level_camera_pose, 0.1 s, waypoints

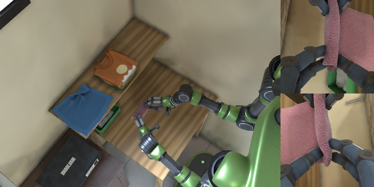R -15 1476 649, -96 29 3, -28 -94 20, 7, tips 0 -13 146, 12 10 148, -12 11 147. L -70 1476 573, -34 29 89, 28 94 -20, 6, tips 0 17 145, 12 -7 148, -12 -6 147. Base. Camera 2493, -4 90 44, 100 4 0
R496869412404529503472406520007t500500500i500500500m500500500 L482869393466529589528594480006t500500500i500500500m500500500 B500500500

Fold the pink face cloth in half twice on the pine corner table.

R506873407404529503472406520000t500515493i500486494m500489495 L493873388466528590527594481000t500486494i500512494m500512494
